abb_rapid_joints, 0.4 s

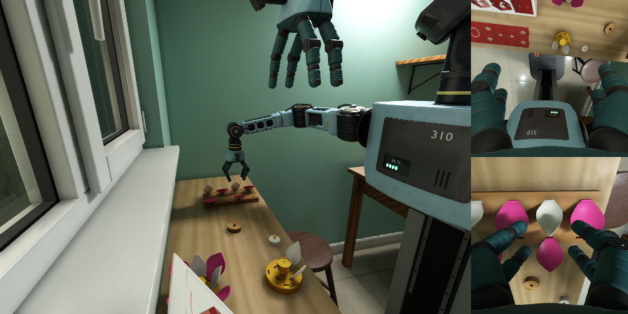R joints 82 96 -92 87 -88 80 -4, 364 -585 109, 0 1 -100, -100 8 0, 52, tips 19 -34 131, 19 34 131, -19 33 131, -19 -33 131. L joints 155 -11 -134 47 -11 107 -47, 411 -28 512, 0 0 -100, 0 -100 0, 112, tips 19 66 131, 19 -66 131, -19 -66 131, -19 66 131. Torso joints 656. Base. Camera 631 314 498, -27 -92 -30, -96 29 -3
T_ROB_R: MoveAbsJ [81.6,95.9,-91.6,87.4,-88.5,79.9,-4.3], vmax, fine, tool0;
T_ROB_R: g_MoveTo 51.7;
T_ROB_R: Set_thumb [18.8,-34.0,130.9];
T_ROB_R: Set_index [18.6,34.0,131.1];
T_ROB_R: Set_middle [-18.6,33.1,130.8];
T_ROB_R: Set_ring [-18.6,-33.2,130.8];
T_ROB_L: MoveAbsJ [155.1,-11.3,-133.9,47.0,-10.9,107.4,-47.0], vmax, fine, tool0;
T_ROB_L: g_MoveTo 111.7;
T_ROB_L: Set_thumb [18.6,66.1,131.0];
T_ROB_L: Set_index [18.6,-66.1,131.0];
T_ROB_L: Set_middle [-18.6,-66.1,131.0];
T_ROB_L: Set_ring [-18.6,66.1,131.0];
Set_torso [656.0];
Set_base [0.0,0.0,0.0];

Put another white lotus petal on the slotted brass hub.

T_ROB_R: MoveAbsJ [77.5,93.7,-95.0,85.5,-87.9,72.7,-4.2], vmax, fine, tool0;
T_ROB_R: g_MoveTo 51.6;
T_ROB_R: Set_thumb [18.8,-34.7,130.9];
T_ROB_R: Set_index [18.6,33.6,131.1];
T_ROB_R: Set_middle [-18.6,33.3,130.8];
T_ROB_R: Set_ring [-18.6,-33.1,130.7];
